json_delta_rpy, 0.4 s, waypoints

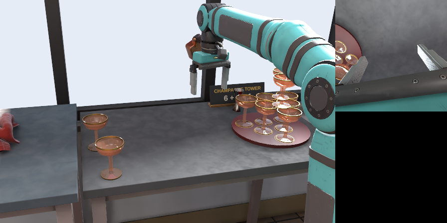R 639 -202 240, 0 0 -100, 14 99 0, 110. Camera -122 536 600, 74 -55 -39, -59 -80 1

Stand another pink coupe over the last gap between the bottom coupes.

{"arm": {"position": {"x": 32.5, "y": 161.7, "z": -44.0}, "rotation": {"roll": 0.2, "pitch": -0.4, "yaw": 7.0}}}
